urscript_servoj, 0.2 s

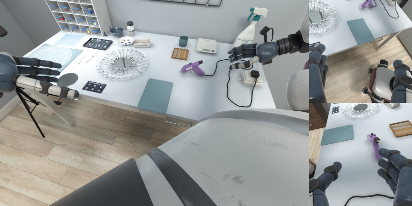R joints 140 43 -58 84 -108 91 122, 430 -598 176, 60 57 -56, 65 -76 -8, 71, tips 0 -47 145, 23 42 147, 0 42 147, -23 42 147. L joints 125 52 72 117 127 41 -110, 517 57 292, 9 -73 -67, -95 -27 16, 126, tips 0 76 145, 23 -74 147, 0 -74 147, -23 -74 147. Torso joints 157. Camera 176 -36 538, 51 -29 -81, -50 -87 0
servoj([2.4466, 0.7518, -1.0133, 1.4702, -1.8769, 1.5904, 2.1354]) # right
rq_move(111) # right
set_thumb([0.000, -0.047, 0.145]) # right
set_index([0.023, 0.042, 0.147]) # right
set_middle([0.000, 0.042, 0.147]) # right
set_ring([-0.023, 0.042, 0.147]) # right
servoj([2.1874, 0.9025, 1.2500, 2.0337, 2.2198, 0.7163, -1.9227]) # left
rq_move(0) # left
set_thumb([0.000, 0.076, 0.145]) # left
set_index([0.023, -0.074, 0.147]) # left
set_middle([0.000, -0.074, 0.147]) # left
set_ring([-0.023, -0.074, 0.147]) # left
set_torso([0.157])

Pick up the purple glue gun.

servoj([2.2807, 0.8246, -0.8401, 1.1827, -1.8970, 1.6069, 2.2019]) # right
rq_move(147) # right
set_thumb([0.000, -0.031, 0.144]) # right
set_index([0.023, 0.034, 0.147]) # right
set_middle([0.000, 0.034, 0.147]) # right
set_ring([-0.023, 0.034, 0.147]) # right
